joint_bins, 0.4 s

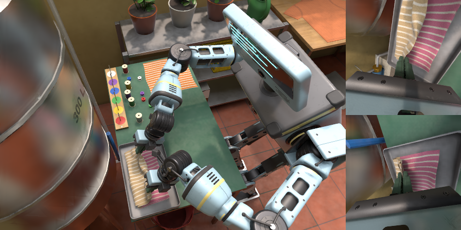R joints 133 10 -100 79 -109 73 -17, 660 -7 68, 50 0 -87, -87 -1 -50, 2. L joints 128 35 -91 96 67 -76 -26, 651 165 79, 50 -1 -86, -86 -1 -50, 2. Torso joints 298. Base. Camera 647 459 983, -15 -54 -82, -96 27 0

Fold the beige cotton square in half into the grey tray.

127 132 123 147 115 127 146 5 123 135 125 148 115 129 143 0 128 128 128 128
